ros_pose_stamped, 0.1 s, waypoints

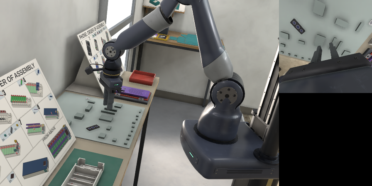R 446 -177 54, 0 0 -100, 29 -96 0, 28. Base. Camera 589 927 584, -21 -90 -39, -98 17 14
pose: {position: {x: 0.4458, y: -0.1770, z: 0.0538}, orientation: {x: 0.989, y: 0.147, z: 0.001, w: 0.001}}
gripper: {position: 0.0285}
base: {forward: 0.0000, left: 0.0000, turn_left: 0.000}

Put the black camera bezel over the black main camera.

pose: {position: {x: 0.4612, y: -0.1513, z: 0.0543}, orientation: {x: 0.983, y: 0.184, z: 0.002, w: -0.001}}
base: {forward: 0.0003, left: -0.0006, turn_left: 0.000}
